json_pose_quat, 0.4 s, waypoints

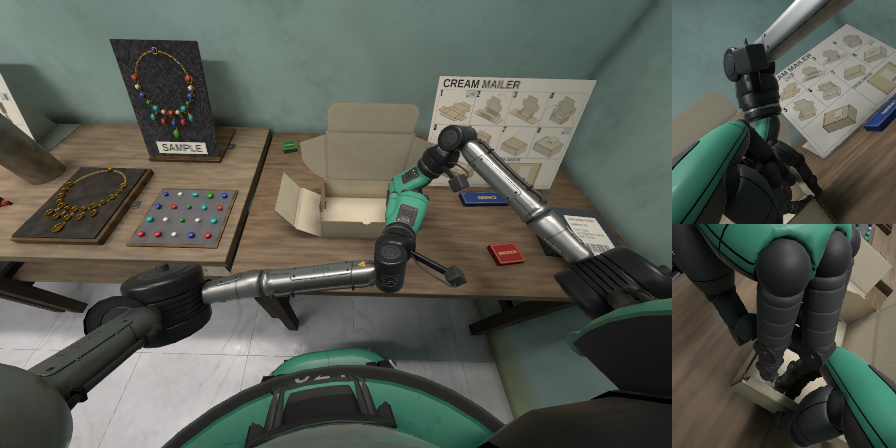R 473 -244 46, -9 -23 -97, 15 96 -24, 5, tips 9 35 124, 24 55 124, 6 56 124, -10 43 56, -22 41 51. L 427 -230 110, 54 -32 -78, -68 38 -63, 0, tips 21 -44 80, 17 -48 124, 6 -44 74, -10 -40 66, -22 -39 60. Base. Head -7 49. Camera 122 -9 524, 57 -8 -82, -12 -99 1
{"right": {"position": [0.473, -0.244, 0.046], "rotation": [0.036, -0.082, -0.989, 0.121], "gripper": 0.005, "thumb": [0.009, 0.035, 0.124], "index": [0.024, 0.055, 0.124], "middle": [0.006, 0.056, 0.124], "ring": [-0.010, 0.043, 0.056], "little": [-0.022, 0.041, 0.051]}, "left": {"position": [0.427, -0.230, 0.110], "rotation": [0.162, -0.473, 0.815, -0.292], "gripper": 0.000, "thumb": [0.021, -0.044, 0.080], "index": [0.017, -0.048, 0.124], "middle": [0.006, -0.044, 0.074], "ring": [-0.010, -0.040, 0.066], "little": [-0.022, -0.039, 0.060]}, "base": [0.000, 0.000, 0.000], "head": [-0.117, 0.850]}

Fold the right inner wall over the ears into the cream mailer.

{"right": {"position": [0.473, -0.244, 0.043], "rotation": [0.036, -0.081, -0.989, 0.122], "gripper": 0.000, "thumb": [0.010, 0.048, 0.120], "index": [0.022, 0.050, 0.122], "middle": [0.007, 0.051, 0.123]}, "left": {"position": [0.430, -0.234, 0.092], "thumb": [0.022, -0.044, 0.081], "index": [0.017, -0.047, 0.124], "middle": [0.006, -0.044, 0.075], "little": [-0.022, -0.039, 0.059]}, "head": [-0.118, 0.849]}
